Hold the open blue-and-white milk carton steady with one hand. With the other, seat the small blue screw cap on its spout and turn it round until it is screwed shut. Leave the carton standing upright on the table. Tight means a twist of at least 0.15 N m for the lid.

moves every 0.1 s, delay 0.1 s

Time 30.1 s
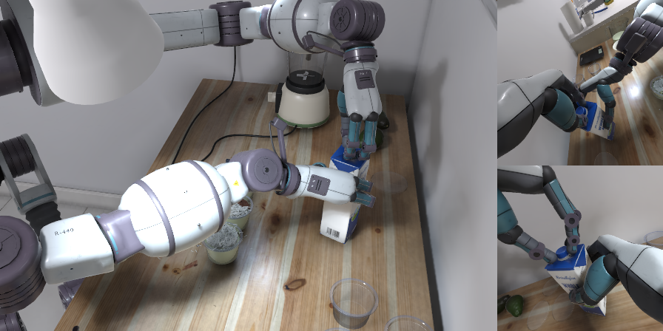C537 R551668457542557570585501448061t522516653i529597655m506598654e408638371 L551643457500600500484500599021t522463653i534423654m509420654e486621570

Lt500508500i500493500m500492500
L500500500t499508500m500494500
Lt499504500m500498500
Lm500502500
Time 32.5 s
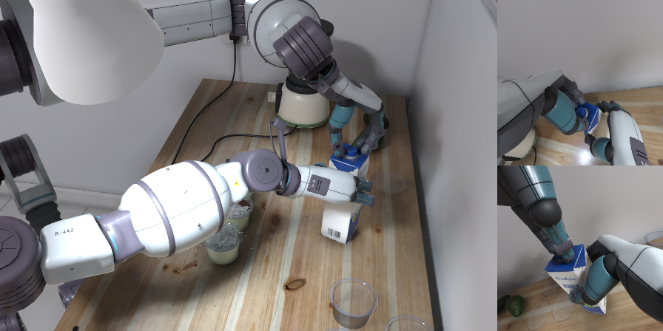C537 R551668457542557570585500448062t522515653i530597654m506598654e408639371 L551643456500600499408500462033t521469653i534415654m509415654e498607557

hold
hold
hold
L499501501t500497500i500502500m500502500
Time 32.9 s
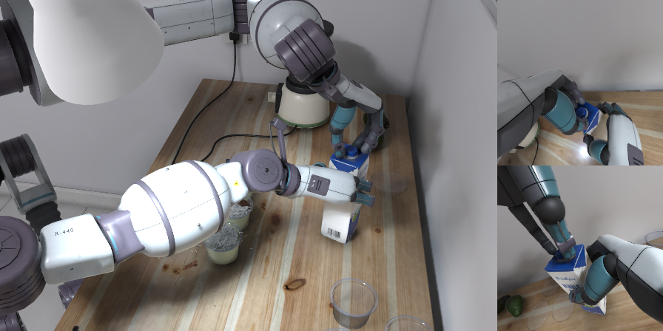C537 R551668457542557570585501448062t522515653i530597654m506598654e408639371 L551643456501600500409500458033t521469653i534415654m509415654e499606556

L499502502t500495500i500504500m500505500
L499502502t500495500i500504500
Lt500495500i500504500m500505500
Lt500496500i500504500m500505500
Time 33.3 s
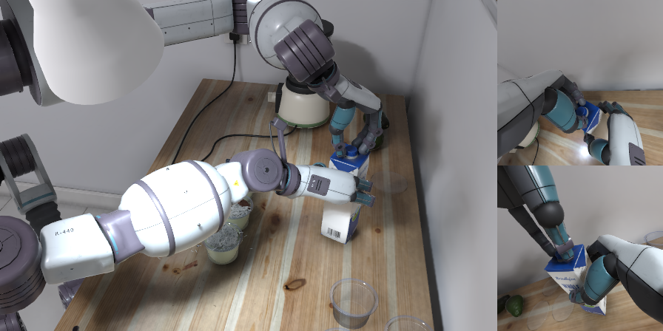C537 R551668457542557570585501448062t522515653i530597654m506598654e408639371 L551643457500600500409500458024t522464653i534419654m509420654e498607556

Lt500496500i500504500m500505500
Lt500501500i500502500m500499500
Lt501488497i499504499m500505498
L500501500500504500500t502475492i498510497m499511495
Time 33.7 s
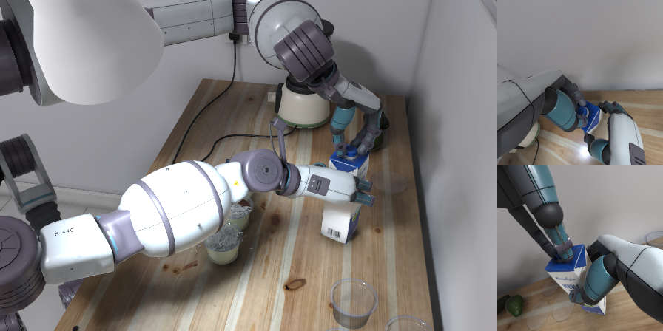C537 R551668457542557570585500448062t522515653i530597654m506598654e408639371 L551643457500600500409500458020t522462653i534422655m509422655e498607556

L500501500500509500500t502474491i498511496m499512495
L499500501500519501500t502478492m500511495
L499500500500528501500t502475491i498513496m500513495e484516522
L500501501499539501500t502477492
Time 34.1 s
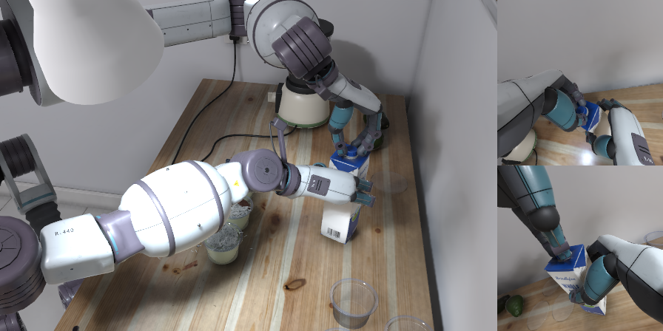C537 R551668457542557570585501448062t522515653i530597654m506597654e408639371 L551643457500600501402500481016t522460653i534422654m509423654e495611561

L499501501499546500500t502474490i498514495m499514494
L500501502498547500500t502470489i497516495m499515494
L500501501498544500500t502469487i497516494m499516493
L500501501499539501500e484513515
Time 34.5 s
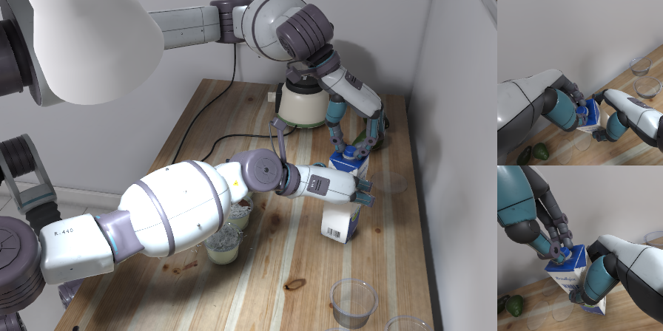C537 R551668457543557570585500448062t522515653i529597654m506597654e408639371 L551643457500600501409500542016t523460653i533423654m508424654e485621571

L500501500499534501500
L500501500499529501500
L500501500499525500500t498470488i498518494m500514494
L500502501499522500500
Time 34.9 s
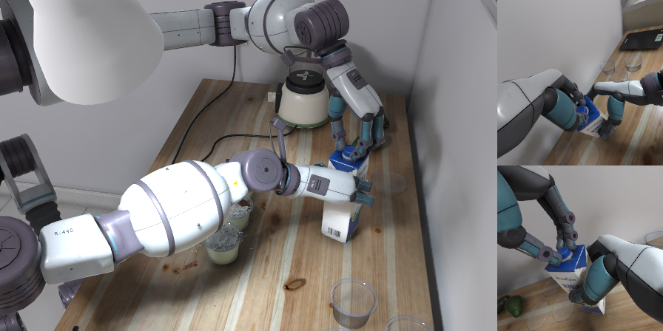C537 R551667457543557570585500447062t522515653i529597654m506597654e408639371 L551643457501600501434500575015t527458652i534421655m507425654e482623573

L500502501499521501500
L500502501500521501500
L500502500500521501500t495471488
R500500500500499500500 L500502500500522501500
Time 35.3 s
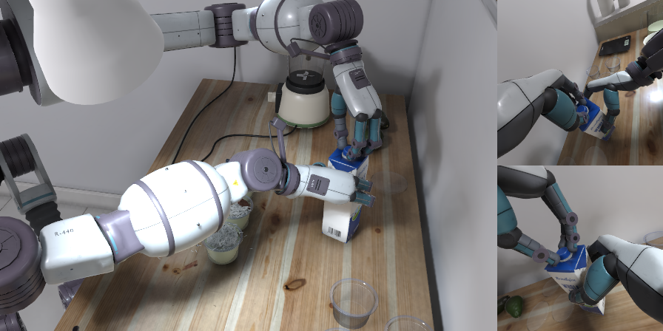C537 R551667457543557570585500447062t522515653i529597654m506597654e408639371 L551643458501600500458500591014t527458652i535421655m507426653e483624572

L500502500500521501500t493471488
L500502501500518501500
L500502501500513501500t492471488i496519493m501510495
Rm499497500 L499502500501508501500
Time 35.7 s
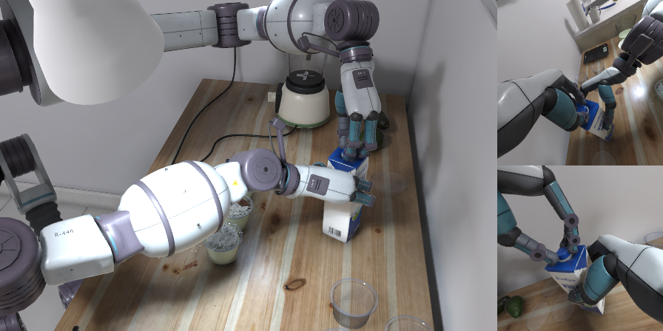C537 R551667457544557569585500447062t523515653i529596654m506597654e408639371 L551644458501600499480501598013t529458652i534421655m507428653e485623571

Lt490471488m501509496
hold
L500502501500501500500t488471488
hold
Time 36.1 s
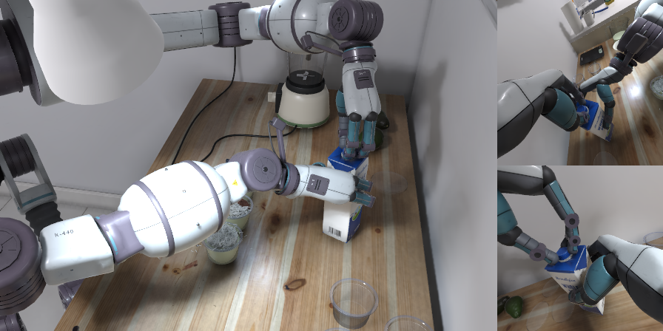C537 R551667457544557569585500447062t523515653i529597654m505597654e408639371 L551644458501600500483500599014t529458652i534421655m508427653e486622570

hold
Rt499508500i500496500m500498500 L499501500501500501500t494485495i499510497m501505498
Rt500499500i500499500m500499500 L499501500501499501500t501500500i500501500m500501500
Ri500501500m500501500 L499500500501498500500t500501500i500499500m500499500
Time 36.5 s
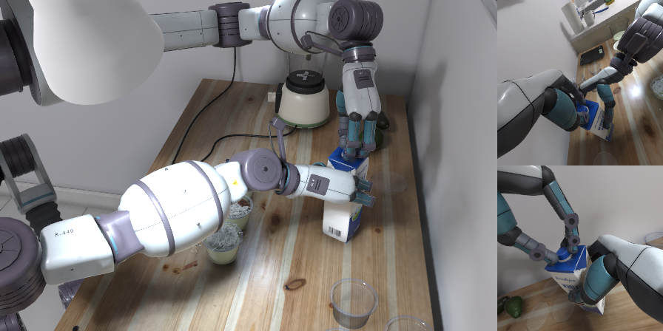C537 R551667457543557570585500447063t523513654i529597654m505597654e408639371 L551643458500600500482500598015t530459653i534420655m508427653e486622570

L499499501500498500500
Rt500501500i500501500m500502500 L500495501500498500500t498500500i499499500m500499500e500496501
R500500499t500500499i500501500 L500489500500497500500t498501500m500499500
R498497496t500496500i500506500m500505500 L499479499500495500500t498505500i499496500m500494500
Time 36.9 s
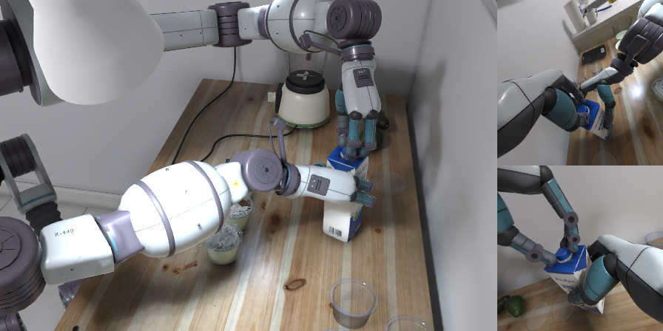C537 R551668457543557570585500448067t523512653i529599654m505599654e408639371 L551642458500600500479500598019t529461653i534418655m507425653e485621571

R494492491t499493500i500511500m500509500 L496471500500494500500t496510500i500493499m501488500
R489485485t499491500i500513500m500511500e492488482 L490468502501492500500t495512501i500490500m501486501
R486479478t499491500i500511500m501512500e488484475 L483468504501491500500t495510501i500493500m501490501
R484473473t499491500i500509500m501511500e485481471 L477470505500492500500t496506500i500497500m501495501
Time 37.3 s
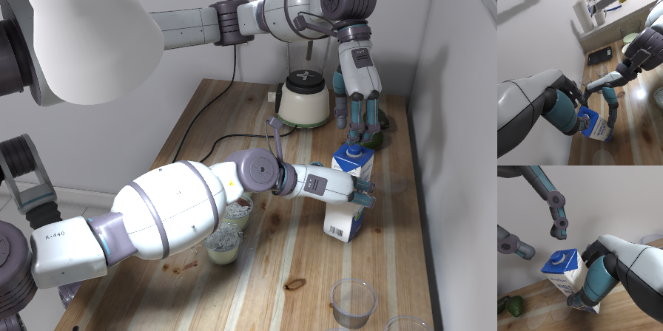C537 R548662451543557570585500448089t522503653i529613655m505611655e405635364 L547630459500600500469500595042t524473654i533408655m508411654e486621570

R482473472t499490500i500509500m500511500e483482471 L475474505500493500500i500501500
R482472473t500493500i500507500m500508500e483481472 L479481504500494500500i500501500
R484476475m500505500e483483475 L487488503
R489482480e488486482 L494495501500498501500
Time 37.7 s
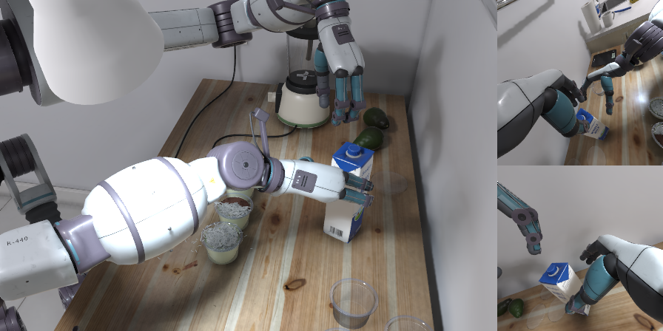C537 R540652440543557570585500448110t521493653i529623655m506622655e398629353 L539622460501600500461501592045t522475653i533409655m509409655e484623572

R493488487e492489488
R497495495
R499499498
hold
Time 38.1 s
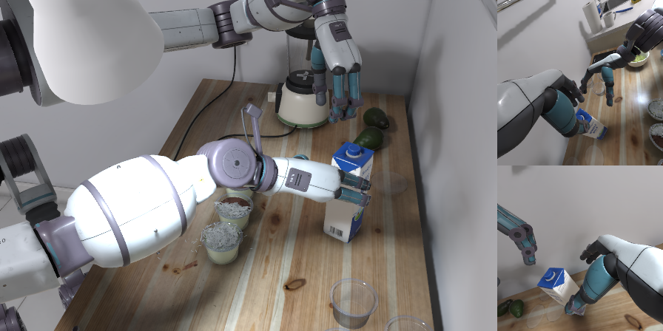C537 R539648437543557570585500448110t521493653i529623655m506623655e396626350 L539621460500600500460500592046t522475653i533409655m509409655e484623572

hold
hold
hold
hold
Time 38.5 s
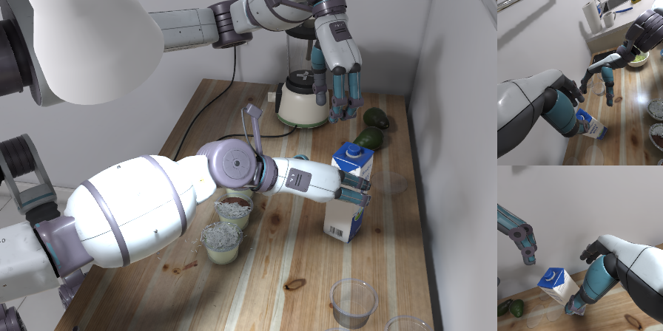C537 R539649437543557570585500448110t521493653i529623655m506623655e396626350 L539621460500600500460500592046t522475653i533409655m509409655e484623572

hold
hold
hold
hold
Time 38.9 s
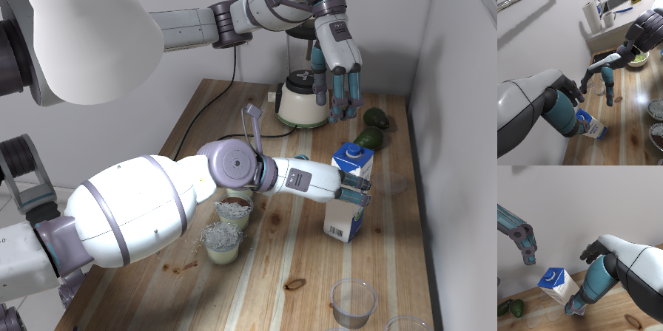C537 R539649437543557570585500448110t522493653i529623655m506623655e396626350 L539621460500600500460500592046t522475653i533409655m509409655e484623572

hold
hold
hold
hold
